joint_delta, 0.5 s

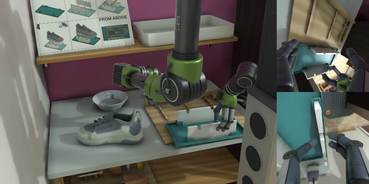R joints -47 -24 107 -21 -50 -115, 278 -1 833, -9 30 -95, -99 5 11, 26, tips 0 -22 146, 12 21 147, -12 21 146. L joints 21 -4 89 77 -92 83, 465 162 913, 20 -57 -80, 22 -77 60, 116, tips 0 67 145, 12 -66 147, -12 -66 147. Torso joints 750. Base. Camera -628 509 1458, 89 -19 -42, -23 -97 -5

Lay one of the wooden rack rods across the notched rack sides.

R570510576553319646501t500500500i500500500m500500500 L500500500500500500499t500500500i500500500m500500500 B500500500
